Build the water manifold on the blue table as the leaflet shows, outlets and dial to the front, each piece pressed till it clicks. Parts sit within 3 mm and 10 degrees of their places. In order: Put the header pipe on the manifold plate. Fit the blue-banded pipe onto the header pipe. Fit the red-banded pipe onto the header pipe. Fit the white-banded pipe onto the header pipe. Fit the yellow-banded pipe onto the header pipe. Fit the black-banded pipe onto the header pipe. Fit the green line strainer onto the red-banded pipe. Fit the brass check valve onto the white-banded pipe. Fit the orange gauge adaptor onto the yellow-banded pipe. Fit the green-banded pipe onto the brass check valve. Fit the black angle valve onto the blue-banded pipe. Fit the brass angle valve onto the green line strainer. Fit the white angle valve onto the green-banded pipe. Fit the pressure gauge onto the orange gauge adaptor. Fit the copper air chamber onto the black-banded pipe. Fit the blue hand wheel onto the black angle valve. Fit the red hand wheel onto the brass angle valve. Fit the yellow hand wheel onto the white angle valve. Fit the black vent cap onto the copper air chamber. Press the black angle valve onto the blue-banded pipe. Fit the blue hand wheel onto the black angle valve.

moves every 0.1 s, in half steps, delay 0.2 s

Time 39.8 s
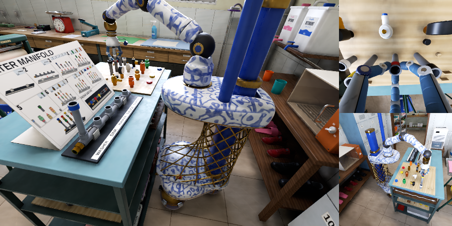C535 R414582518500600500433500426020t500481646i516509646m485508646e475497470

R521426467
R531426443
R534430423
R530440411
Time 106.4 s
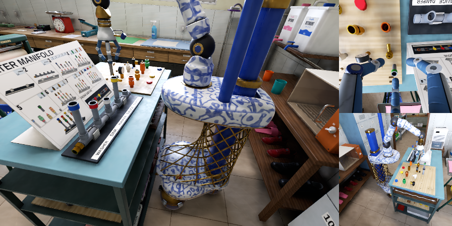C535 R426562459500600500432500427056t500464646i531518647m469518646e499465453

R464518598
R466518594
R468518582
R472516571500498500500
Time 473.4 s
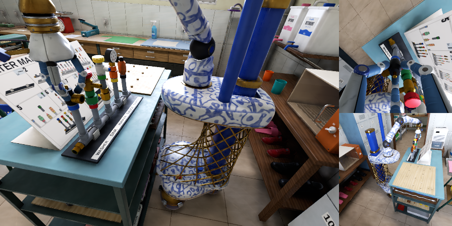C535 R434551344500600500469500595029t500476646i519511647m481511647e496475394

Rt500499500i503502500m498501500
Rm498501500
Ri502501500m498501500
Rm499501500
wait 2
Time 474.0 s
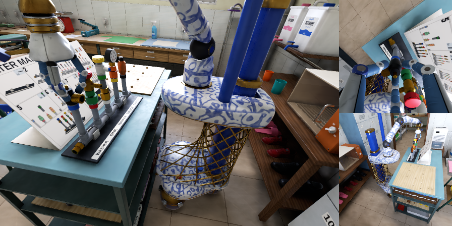C535 R434551344500600500469500595035t500474646i522513647m477513647e496475394

R500504500
R500506500t500499500
hold
hold
R502500501i499499500m501499500
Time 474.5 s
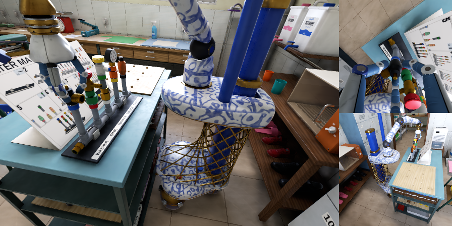C535 R434552343500600500469500595036t500474646i522513647m477513647e496475394

Rt500504500i495497500m505498500
hold
Rt500504500i495497500m505497500
Rt500504501i495497500m505497500
Rt500504499i493496497m507496497
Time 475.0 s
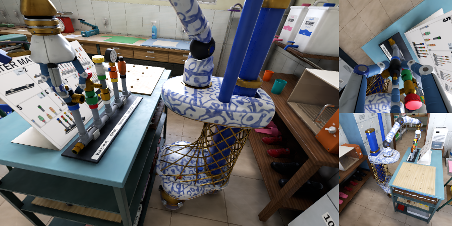C535 R434552344500600500469500595029t500476646i519511647m481511647e496475394

Rt500512494i483490490m517490490
Rt500520489i475486483m525485483
Rt500521489i474486483m526485483
hold
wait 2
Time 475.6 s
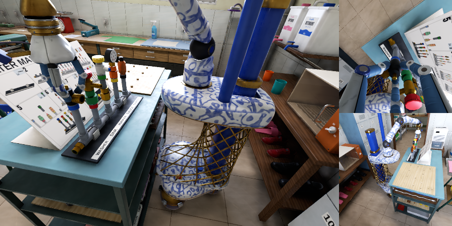C535 R434552344500600500469500595024t500478646i517510646m483510646e496475394

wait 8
R500498500
R500496500
R500494500
Ri476485484m525486484
hold
hold
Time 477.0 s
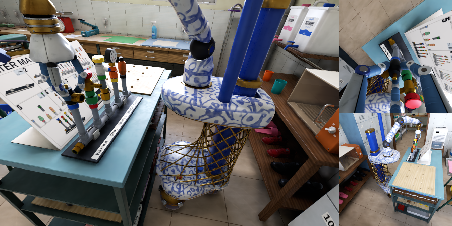C535 R434552343500600500469500595024t500478646i517510646m483510646e496475394

hold
R499492502
R499486502
R500480500
R500474500
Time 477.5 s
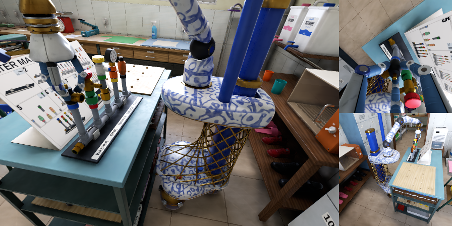C535 R434551343500600500469500595024t500478646i517509646m483510646e496475394

R500470500
R500470500
R500474500
R502480501
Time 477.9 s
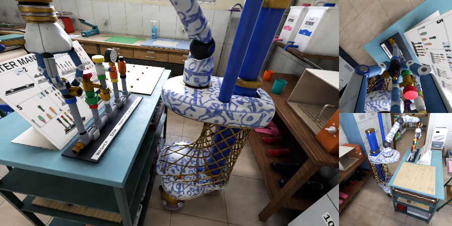C535 R434546344500600500469500595024t500478646i517509646m483510646e497474394

R500488500
hold
hold
hold
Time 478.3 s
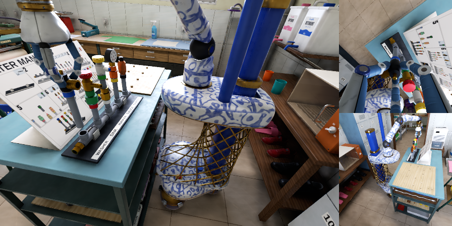C535 R434542343500600500469500595024t500478646i517509646m483510646e497474395

hold
R525498507
R549496512500496500500
R558492517500486500500
R553496517500474500500m524485484
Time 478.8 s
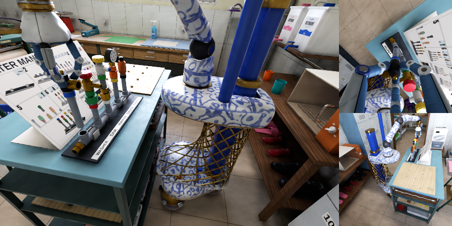C535 R436542344501600500469500595024t500478646i517509646m483510646e498473395

R546498519500466500500
R540498519500464500500
R534498519501464498500
R532500518501464498500
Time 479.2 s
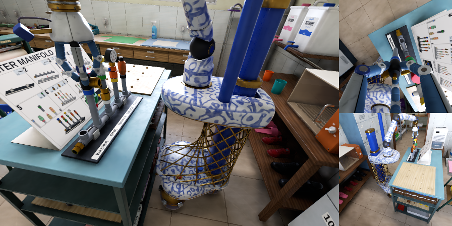C535 R447541348500600500453500589024t500478646i517509646m483510646e507465401

R530500517500464500500
R529498519500464500500
R527498520501464498500
R525500520501464498500
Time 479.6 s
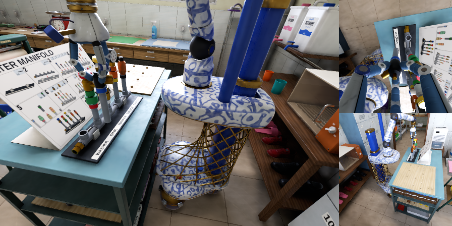C535 R455542351500600500431500573024t500478646i517509646m483510646e512461406

R525502520499464497500
R525500520498464499500
R523500519500466500500
R523500519500466500500
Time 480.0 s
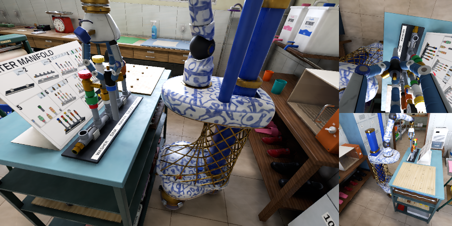C535 R460542356500600500414500551024t500478646i517509646m483510646e516458411

R520500520501464498500
R521500523501464498500
R522502521500464500500
R522502521500464500500
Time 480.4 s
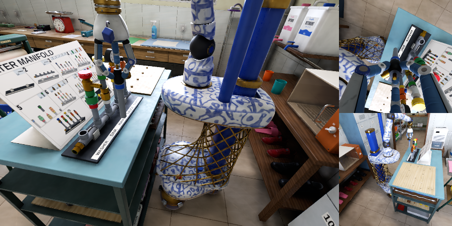C535 R465542360500600500403500526024t500478646i517509646m483510646e520456415

R521500523500464500500
R521500523501464498500
R523502523501464498500
R523502523500464500500
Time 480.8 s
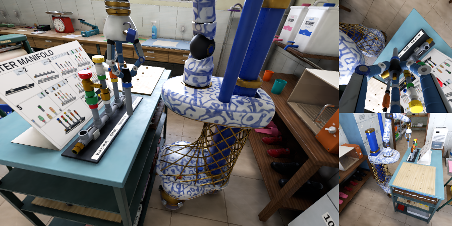C535 R470543365500600500400500499024t500478646i517509646m483510646e524454419

R523502523500466500500
R525502526500464500500
R526502527501464498500
R530502530501466498500
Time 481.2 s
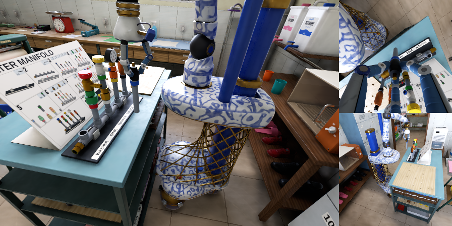C535 R475543370500600500404500472024t500478646i517509646m483510646e530453423

R530502530500468500500
R526500529500472500500
R515500516500484500500
R504500506
